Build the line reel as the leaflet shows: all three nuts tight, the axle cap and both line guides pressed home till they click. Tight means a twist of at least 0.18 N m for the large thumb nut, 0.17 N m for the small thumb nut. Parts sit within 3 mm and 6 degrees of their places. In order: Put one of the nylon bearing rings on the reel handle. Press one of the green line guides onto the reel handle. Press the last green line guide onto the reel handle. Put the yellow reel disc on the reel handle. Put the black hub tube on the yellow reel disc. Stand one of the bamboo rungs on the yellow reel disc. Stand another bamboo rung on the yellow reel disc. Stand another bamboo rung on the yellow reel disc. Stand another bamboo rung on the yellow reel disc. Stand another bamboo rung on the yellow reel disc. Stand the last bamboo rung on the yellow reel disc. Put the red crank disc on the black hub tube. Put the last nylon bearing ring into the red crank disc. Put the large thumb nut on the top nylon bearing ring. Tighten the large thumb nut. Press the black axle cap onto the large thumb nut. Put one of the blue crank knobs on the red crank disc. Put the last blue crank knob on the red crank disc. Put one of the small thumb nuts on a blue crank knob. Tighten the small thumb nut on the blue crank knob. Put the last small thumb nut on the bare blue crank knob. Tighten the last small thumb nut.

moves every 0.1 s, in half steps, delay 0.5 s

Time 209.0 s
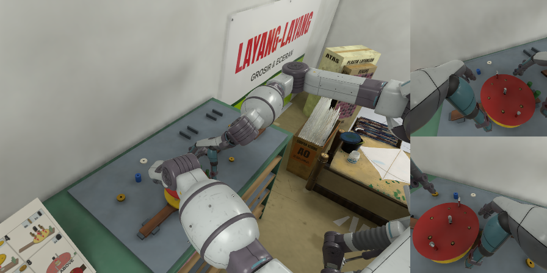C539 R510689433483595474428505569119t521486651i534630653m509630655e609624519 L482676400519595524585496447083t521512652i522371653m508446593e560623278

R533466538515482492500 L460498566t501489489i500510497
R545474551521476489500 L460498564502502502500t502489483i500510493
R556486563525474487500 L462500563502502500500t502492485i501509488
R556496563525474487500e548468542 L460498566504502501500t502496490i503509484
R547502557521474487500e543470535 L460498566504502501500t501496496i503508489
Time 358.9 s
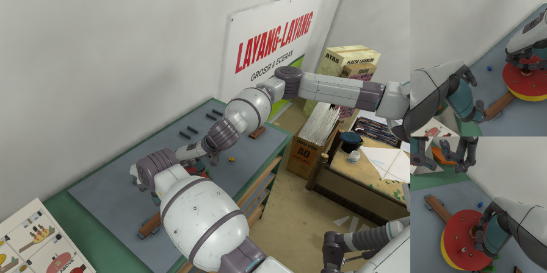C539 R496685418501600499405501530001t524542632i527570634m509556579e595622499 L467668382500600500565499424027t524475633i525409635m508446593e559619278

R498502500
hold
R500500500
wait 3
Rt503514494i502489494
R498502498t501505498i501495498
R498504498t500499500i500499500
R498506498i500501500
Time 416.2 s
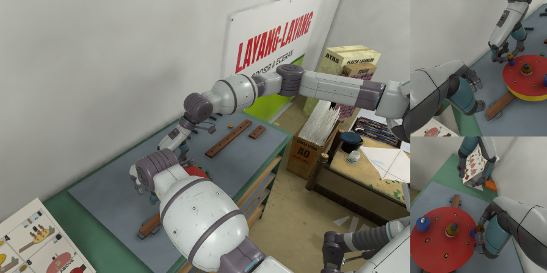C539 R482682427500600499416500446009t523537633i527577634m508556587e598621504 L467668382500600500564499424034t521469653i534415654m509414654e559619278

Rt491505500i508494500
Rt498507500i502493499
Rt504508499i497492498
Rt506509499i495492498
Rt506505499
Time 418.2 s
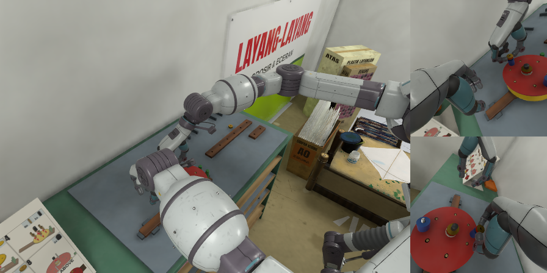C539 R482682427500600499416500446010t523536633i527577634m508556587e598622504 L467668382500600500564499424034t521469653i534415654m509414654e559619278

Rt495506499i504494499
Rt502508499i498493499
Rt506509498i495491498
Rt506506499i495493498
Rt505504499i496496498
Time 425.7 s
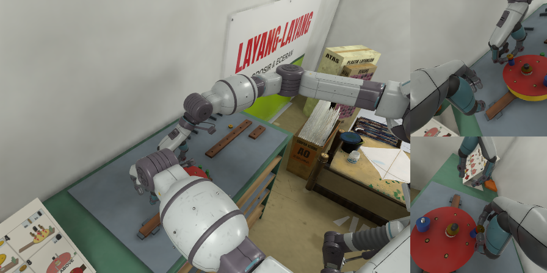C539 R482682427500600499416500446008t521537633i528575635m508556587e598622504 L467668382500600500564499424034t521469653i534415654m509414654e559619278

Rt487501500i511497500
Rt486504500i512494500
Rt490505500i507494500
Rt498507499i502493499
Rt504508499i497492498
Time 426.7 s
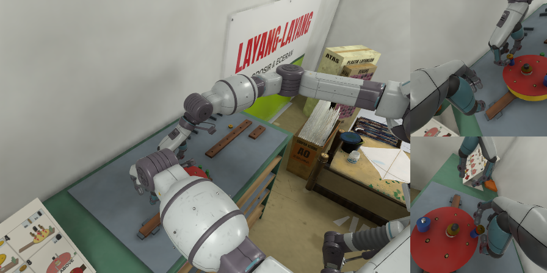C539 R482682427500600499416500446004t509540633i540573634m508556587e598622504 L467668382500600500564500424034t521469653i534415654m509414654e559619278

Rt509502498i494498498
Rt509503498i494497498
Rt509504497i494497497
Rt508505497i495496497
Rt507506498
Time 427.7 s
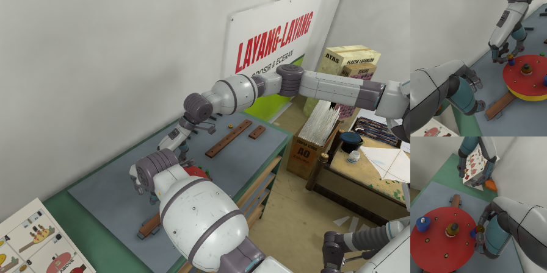C539 R482682427500600499416500446008t522538633i527576634m508556587e598622504 L467668382500600500564499424034t521469653i534415654m509414654e559619278

Rt486503500i513495500
Rt488504500i510494500
Rt495506500i504494500
Rt502508500i498493499
Rt506509499i495491498
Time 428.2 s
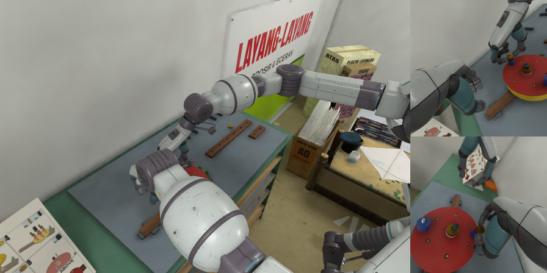C539 R482682427500600499416500446014t522534633i530581634m508556587e598622504 L467668382500600500564500424034t521469653i534415654m509414654e559619278

Rt506506499i495493498
Rt505504499i496496498
Rt506503499
Rt507503498i496497497
Rt508503498i495498498
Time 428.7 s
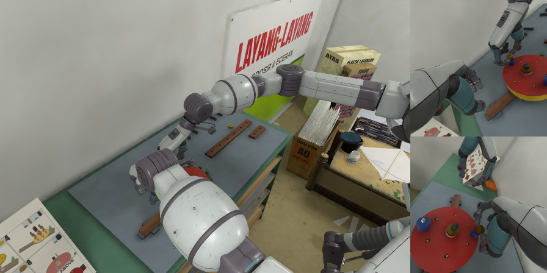C539 R482682427500600499416500446002t510542633i540572634m508556587e598622504 L467668382500600500564500424034t521469653i534415654m509414654e559619278

Rt509503497i494498497
Rt509503498i494497498
Rt509504497i495496497
Rt508505498i496496498
Rt504498500i497502500
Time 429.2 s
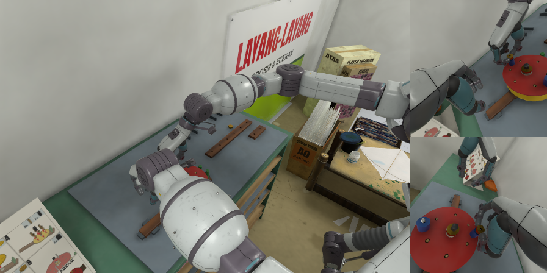C539 R482682427500600499416500446003t514541633i536572634m508556587e598622504 L467668382500600500564500424034t521469653i534415654m509414654e559619278

Ri499504500
Rt501497499i500505500
Rt498498499i503504500
Rt492499500i508501500
Rt487502500i512496500
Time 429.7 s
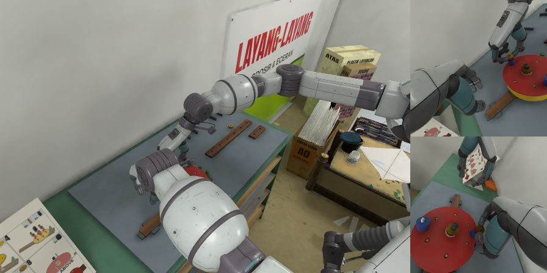C539 R482682427500600499416500446008t523537633i527576634m508556587e598622504 L467668382500600500564499424034t521469653i534415654m509414654e559619278

Rt486505500i511494500
Rt492506500i506494500
Rt499507500i500493499
Rt505508499i496492498
Rt506508498i495492497
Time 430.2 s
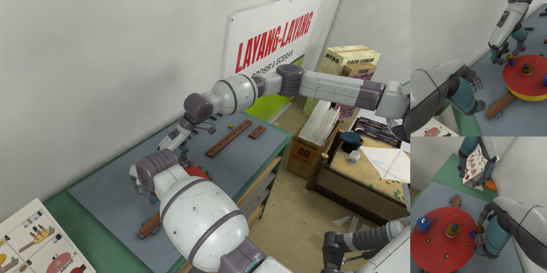C539 R482682427500600499416500446014t519534633i532581634m508556587e598622504 L467668382500600500564500424034t521469653i534415654m509414654e559619278

Rt506505499i497495498
Rt506503499i497496498
Rt507503498i496497498
Rt508502498i495498498
Rt509503498i494498498
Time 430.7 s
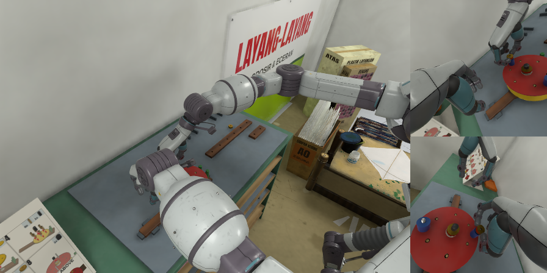C539 R482682427500600499416500446001t511542633i539571634m508556587e598622504 L467668382500600500564500424034t521469653i534415654m509414654e559619278

Rt509503498i494497498
Rt509504498i494497498
Rt508505497
Rt507506497
Rt503498499i499503500
Rt501497500i499506500
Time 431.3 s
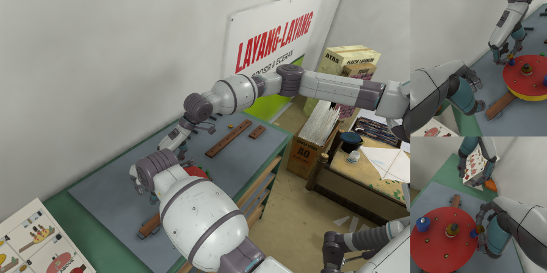C539 R482682427500600499416500446005t516539633i534573634m508556587e598622504 L467668382500600500564499424034t521469653i534415654m509414654e559619278

Rt499497500i500505500
Rt494499500i505502500
Rt489501500i511498500
Rt486504500i513495500
Rt490505500i509494500
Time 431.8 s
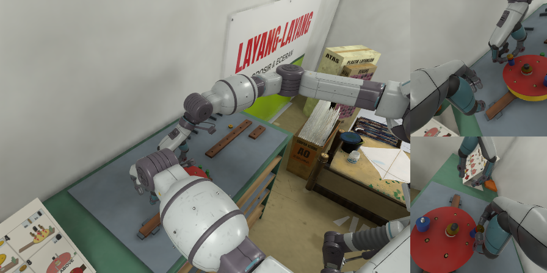C539 R482682427500600499416500446009t524537633i528576634m508556587e598622504 L467668382500600500564499424034t521469653i534415654m509414654e559619278

Rt496506499i502493499
Rt503508499i497492498
Rt506509498i495491497
Rt506505499i496494498
Rt506504499
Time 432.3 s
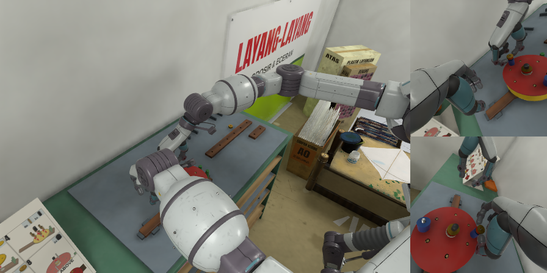C539 R482682427500600499416500446011t513536633i537579635m508556587e598622504 L467668382500600500564500424034t521469653i534415654m509414654e559619278

Rt506503499i496497498
Rt507503499i495497498
Rt508502498i494498498
R500502500t509503498i494498498
Rt509504497i494497497
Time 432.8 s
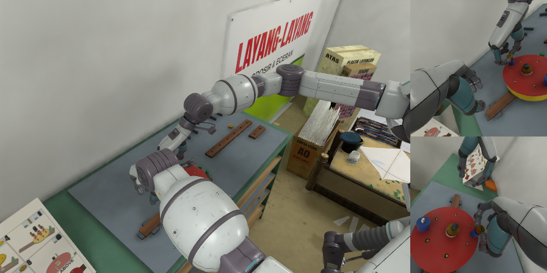C539 R482682427500600499416500446000t511543633i539570634m508556587e598622504 L467668382500600500564500424034t521469653i534415654m509414654e559619278

Rt509505498i495496498
Rt508505498
Rt504498500i498502500
Rt502497500i499505500
Ri500505500
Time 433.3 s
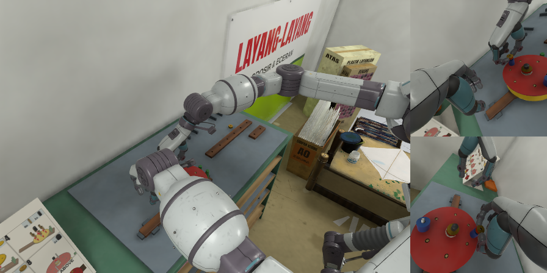C539 R482682427500600499416500446006t517539633i533574634m508556587e598622504 L467668382500600500564500424034t521469653i534415654m509414654e559619278

Rt497498500i504503500
Rt491500500i509500500
Rt486503500i512496500
R500500500t487505500i511494500
Rt493506499i505494499
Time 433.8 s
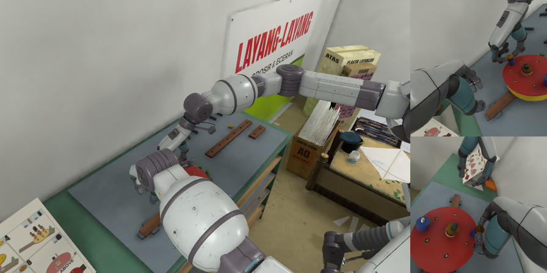C539 R482682427500600499416500446011t524536633i527578634m508556587e598622504 L467668382500600500564499424034t521469653i534415654m509414654e559619278

Rt501507499i500493499
Rt505509499i495492498
Rt507506499i495493498
hold
Rt506503498i497496498
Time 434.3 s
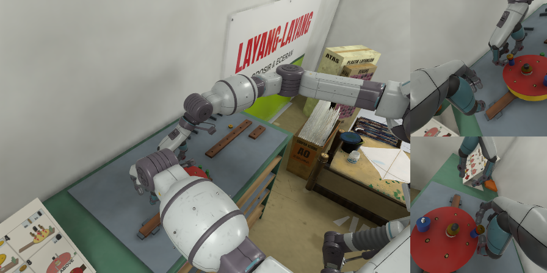C539 R482682427500600499416500446010t511537633i539577635m508556587e598622504 L467668382500600500564500424034t521469653i534415654m509414654e559619278

Rt507503498i496497497
Rt508503498i495497497
Rt509503498i494498498
Rt509503498i494497498
Rt509504498i495496498
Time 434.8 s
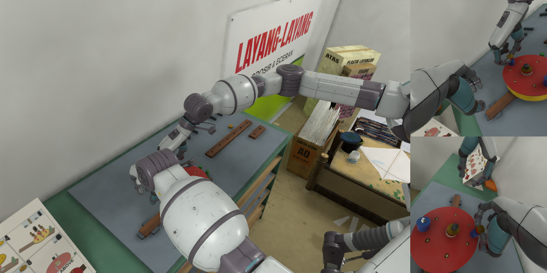C539 R482682427500600499416500446001t512542633i538571634m508556587e598622504 L467668382500600500564500424034t521469653i534415654m509414654e559619278

Rt508505498i496496498
Rt504499500i497502500
Rt503498499i499504500
Rt502497499i500505500
Rt499498499i502504500
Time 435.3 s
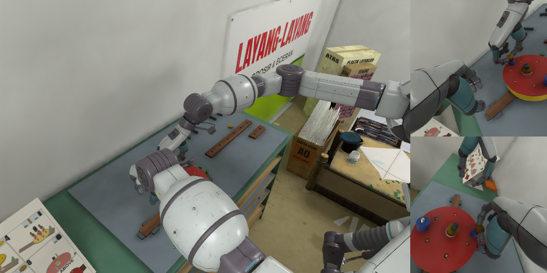C539 R482682427500600499416500446006t518538633i531574634m508556587e598622504 L467668382500600500564499424034t521469653i534415654m509414654e559619278

Rt493499500i506501500
Rt487502500i511497500
Rt486504500i512494500
Rt491505500i508494500
Rt498507500i502493499
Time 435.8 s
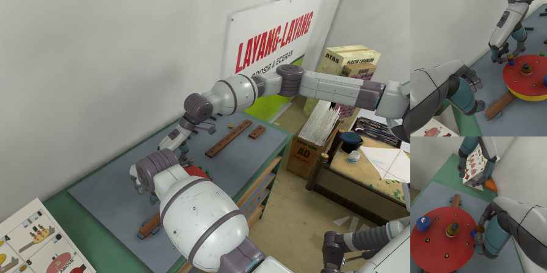C539 R482682427500600499416500446012t524535633i527579634m508556587e598622504 L467668382500600500564499424034t521469653i534415654m509414654e559619278

Rt504508499i497492498
Rt506509498i495492497
Rt506505499i496495498
hold
Rt507503499i496497498
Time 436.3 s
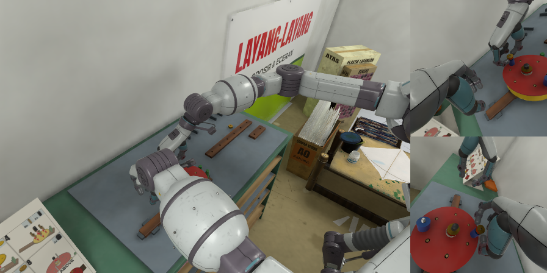C539 R482682427500600499416500446008t509537633i541576635m508556587e598622504 L467668382500600500564500424034t521469653i534415654m509414654e559619278

Rt508502498i495497498
Rt509502498i494498498
Rt509503498i494497498
Rt509504497i494497497
Rt508505497i495496497
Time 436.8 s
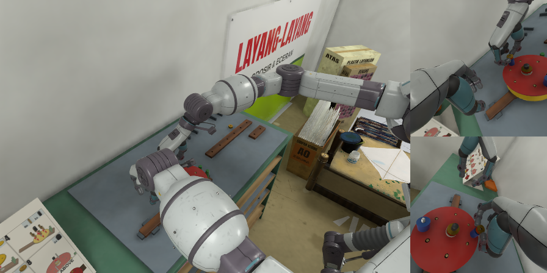C539 R482682427500600499416500446000t512543633i538571634m508556587e598622504 L467668382500600500564500424034t521469653i534415654m509414654e559619278

Rt507506497
Rt503498500i498502500
Rt502497500i500505500
Rt500497500i501505500
Rt496498500i505503500
